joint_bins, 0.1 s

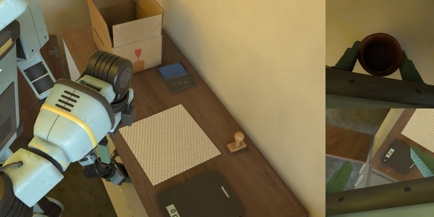R joints 114 1 -80 82 -82 101 -98, 427 64 1143, 0 0 -100, 0 100 0, 110. L joints 16 14 -37 44 -44 -47 126, 294 369 485, 39 54 -74, 81 -59 0, 68. Torso joints 486. Camera 699 -421 1840, -21 64 -73, 94 34 2

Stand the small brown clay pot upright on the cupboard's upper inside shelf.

128 128 128 128 128 128 128 255 132 124 126 116 123 132 135 127 128
